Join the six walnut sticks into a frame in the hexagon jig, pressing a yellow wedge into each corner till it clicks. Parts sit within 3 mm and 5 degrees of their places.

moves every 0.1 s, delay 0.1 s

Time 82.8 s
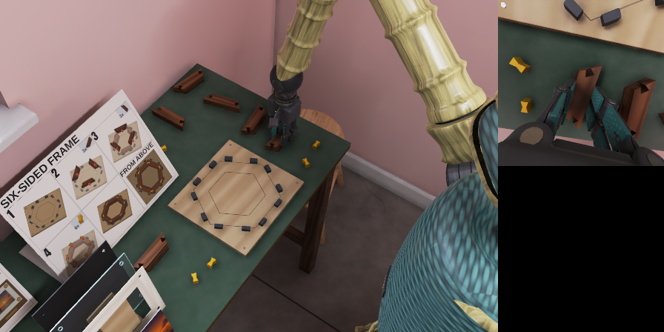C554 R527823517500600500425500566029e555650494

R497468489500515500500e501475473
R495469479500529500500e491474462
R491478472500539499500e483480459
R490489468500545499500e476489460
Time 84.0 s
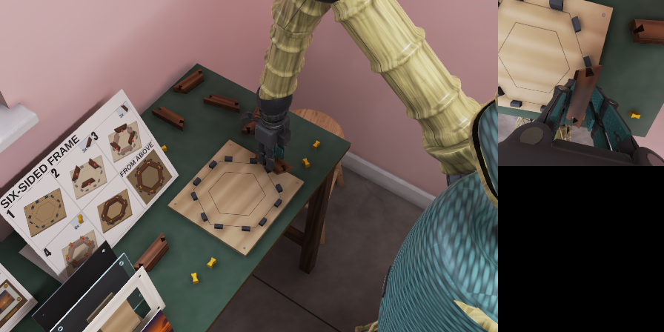C554 R518809485500600500571500571029e535637449

R496508485499522500500e488507488
R498509493500510500500e493506500
R499506498500503500500e498504505
R500502500e500501503
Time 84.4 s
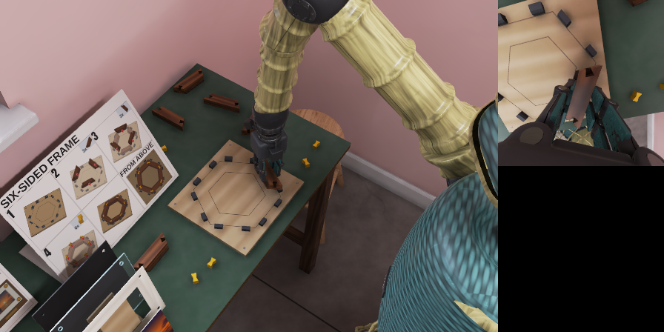C554 R516812478500600500591500542029e529640442

Re501500501
hold
hold
hold
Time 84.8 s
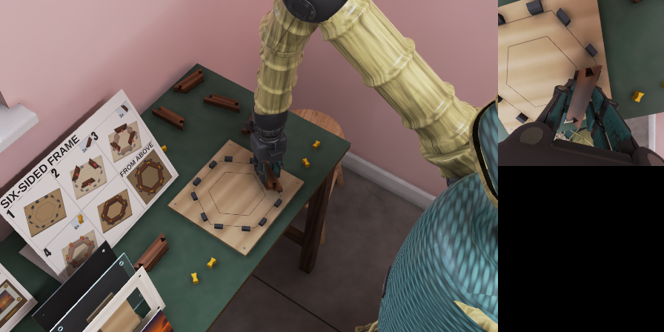C554 R516813478500600500591500541029e529640443

hold
R499506500
R498512501
R499514502
R500511501
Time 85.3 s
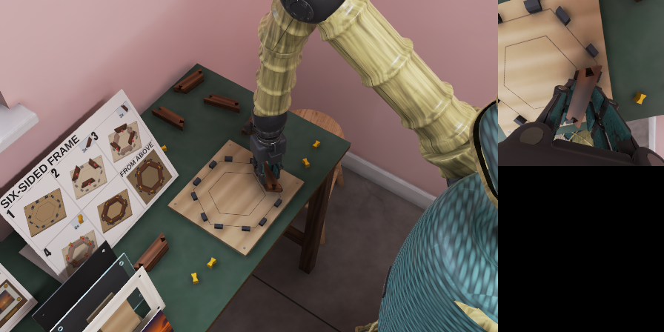C554 R515815478500600500591500541029e528642445

R501508499
R500506499
hold
R500501500
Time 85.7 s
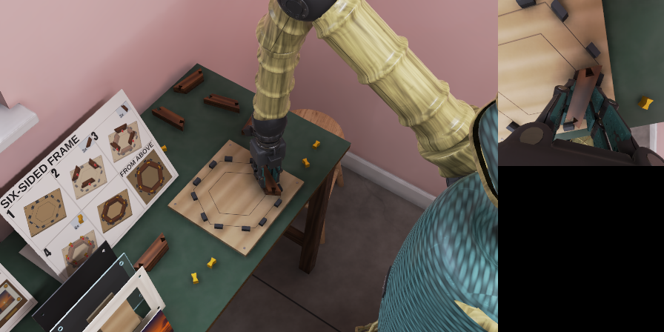C554 R516819478500600500591500542029e527645450

hold
hold
hold
hold
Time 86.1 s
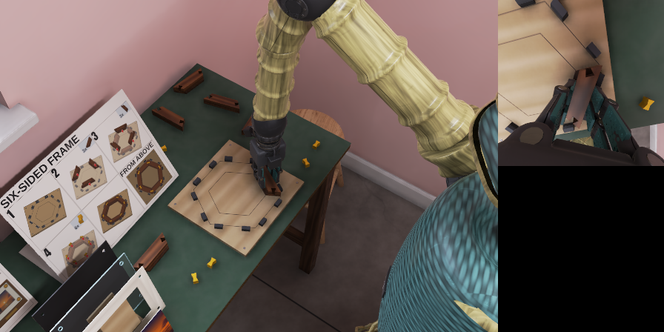C554 R516820478500600500591500542029e527645450

hold
R500500500500500500512
hold
hold
hold
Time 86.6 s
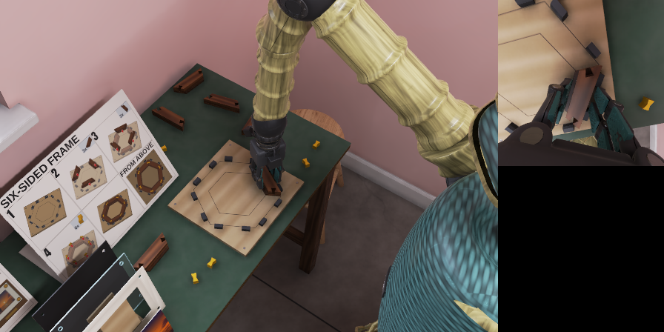C554 R516820478500600500591500542042e527645450

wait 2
R500488499500500500511
R499477502500499500500
R492473513500492500500e504486477
R483476527500484500500e501493486
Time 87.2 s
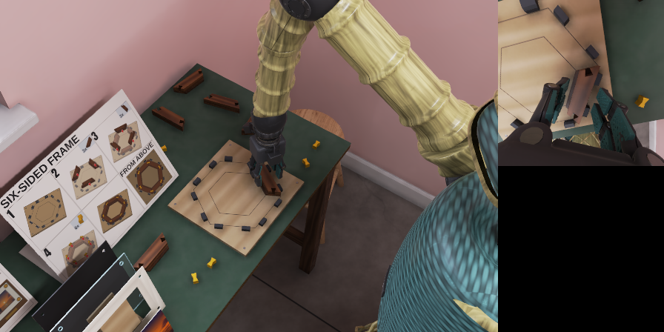C554 R515815479500600500591500542053e529642446

R475486540500477500500e498502502
R472495546500473500500
R471499548500472500500
R471499548501472500500
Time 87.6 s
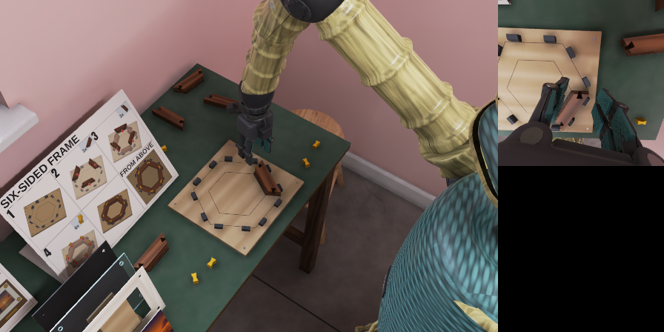C554 R506808494500600500573500568053e528642446

R471500548501472500500
R471500547501472500500
R471500547501473501500
R470499547501473501500e502519533
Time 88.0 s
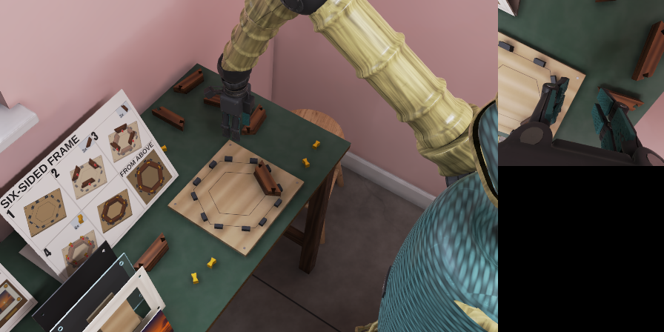C554 R493808515501600500539500592053e528649460

R471499547500472501500e502522533
R471500547500472500500e503524534
R471500548501472501500e504526535
R471500548501472501500e505527535
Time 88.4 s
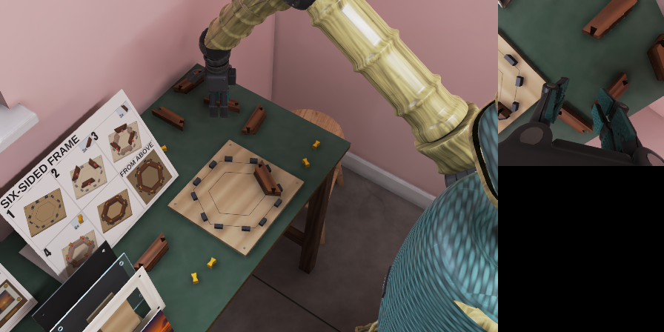C554 R481808535501600499498501600053e529659475

R471499547501472501500
R471500547501473501500
R470501546501473501500
R471504544501473501500
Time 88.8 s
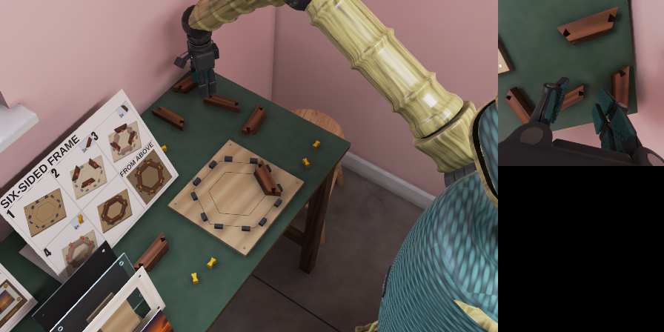C554 R468808557501600500457501590053e531672490

R476508538500477501500
R482513529500483501500
R489514516501490501500
R495511504
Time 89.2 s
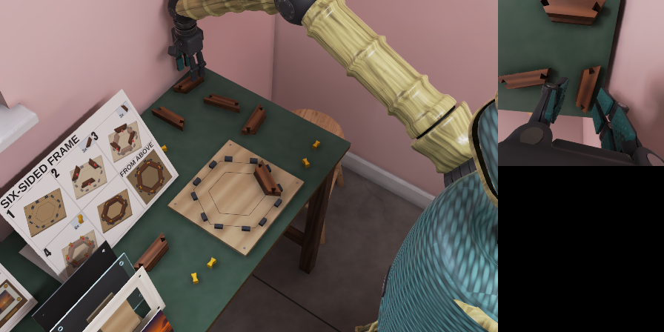C554 R458811574501600499429501571053e531691501

R498505498
hold
hold
hold
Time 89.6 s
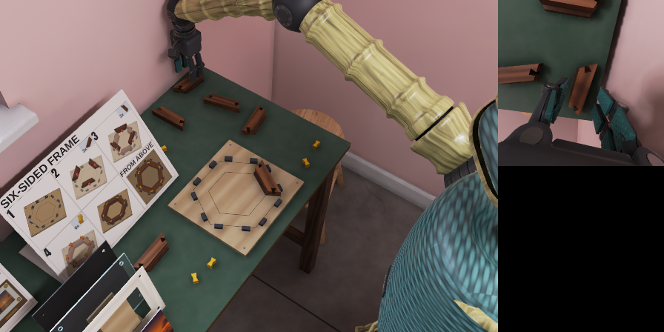C554 R457815575500600500427500569053e530695502

hold
hold
hold
hold
R500508499
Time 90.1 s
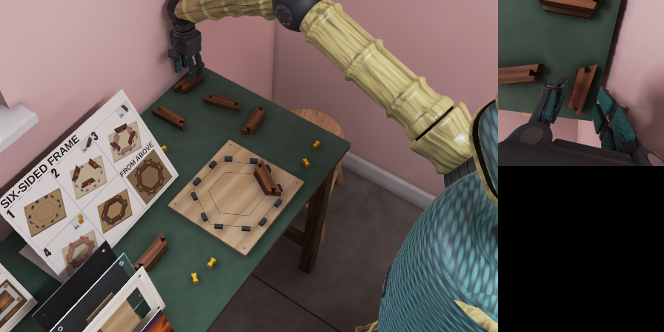C554 R457815575500600500427500569053e530695502

R500516499500499500500
R500519499
R500516500
R500509500
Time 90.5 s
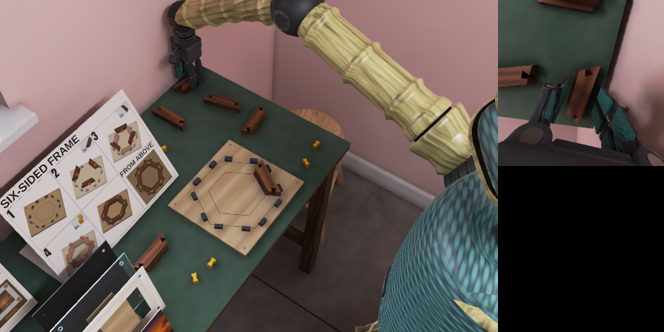C554 R457821575500600500427500568053e530699502

R500502500
R500500499
R501500499500500500463
hold
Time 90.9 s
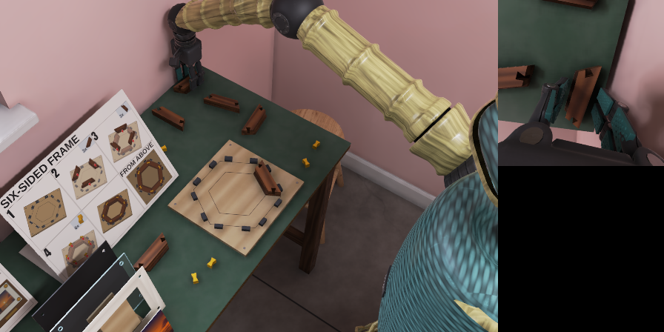C554 R457823575500600500427500568053e529701503

hold
hold
hold
hold
R500488499
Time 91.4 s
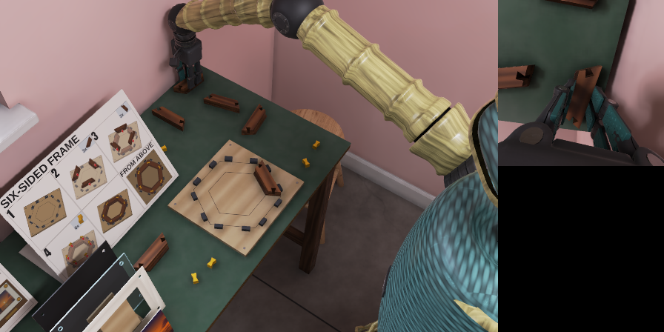C554 R457823575500600500427500568029e529701503

R500477498
R501468492e502473492
R504468482500499500500e503465489
R506475467e503457483
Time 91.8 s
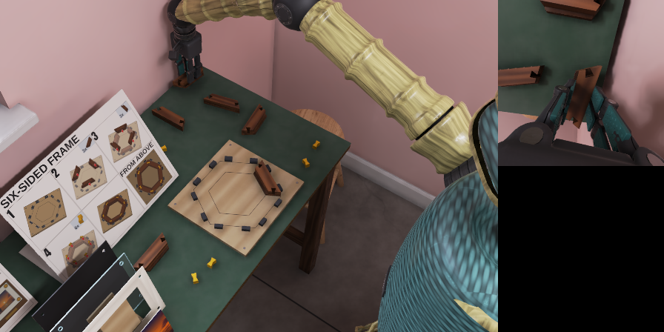C554 R458814573500600500427500568029e530694501

R510485454500498500500
R511493447500498499500
R511497445499498499500
R511499445499498499500
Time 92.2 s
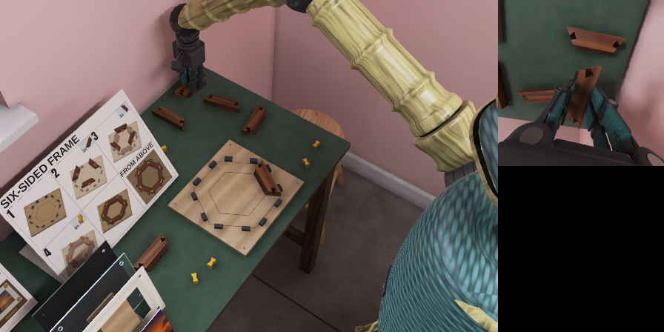C554 R462808553499600501425499566029e532675493

R512500446499498499500
R512499446500497499500
R511499445e497476472
R511499445499498500500e497478472
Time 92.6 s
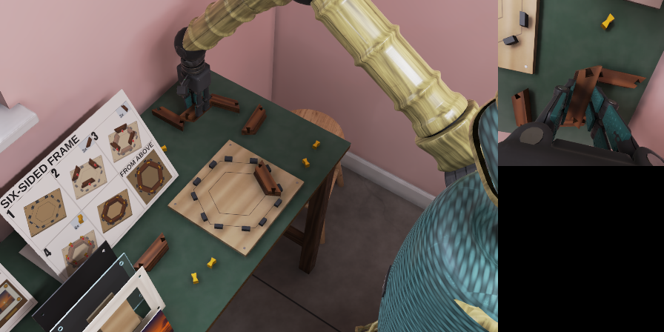C554 R467808530500600501422499563029e532662483

R511500445499498500500
R511500446499498500500
R511500447500498499500
R511500447500497499500
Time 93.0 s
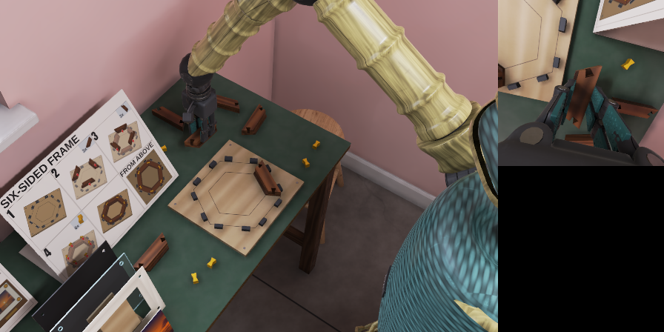C554 R471808507499600500421499561029e530653470

R511501448
R510504454499498500500
R508508463
R505511479
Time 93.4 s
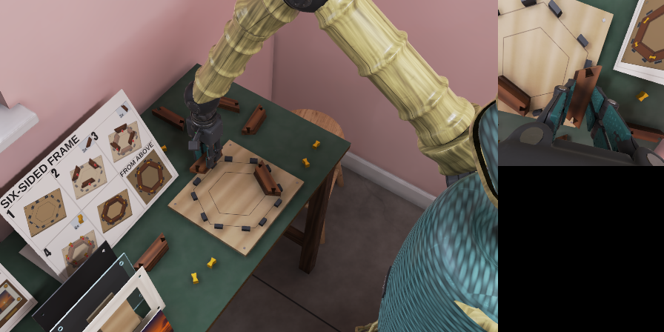C554 R476809486500600501419499558029e529647458

R502510491
R500506497
hold
R500499500
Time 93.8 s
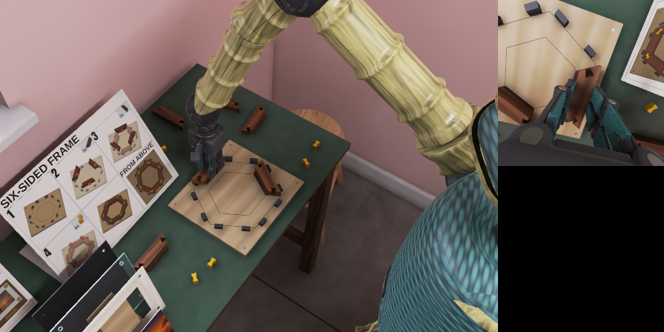C554 R477813482500600500419500558029e527649457

hold
hold
R501505499500499500500
R502511499
R501513499
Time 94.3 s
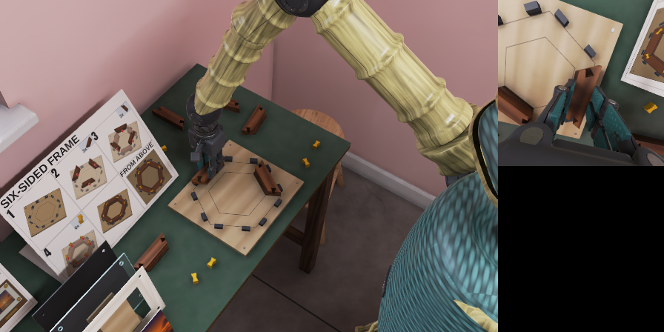C554 R477814482500600500418500558029e527649457

R500512500
R500509500
R500506499
R500503500
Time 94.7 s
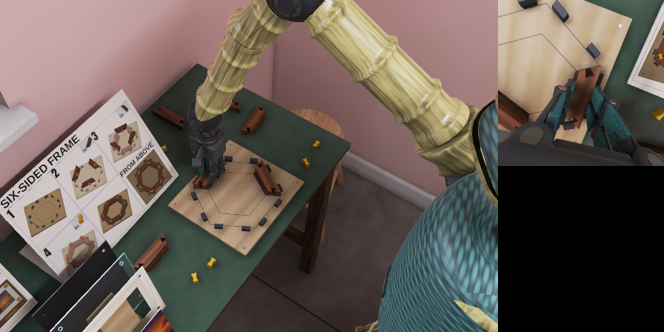C554 R477819482500600500418500558029e524653458

hold
R500500500
hold
hold
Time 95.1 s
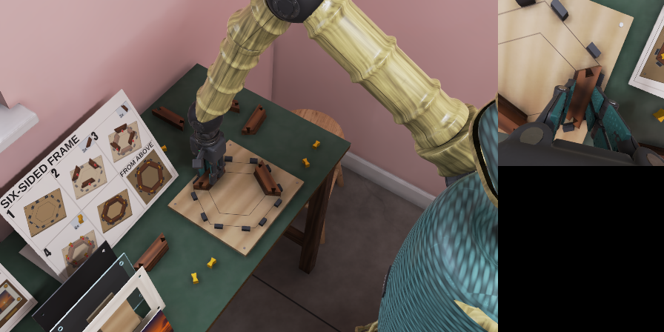C554 R477820482500600500418500558029e524653459

R500500500500500500512
hold
hold
hold
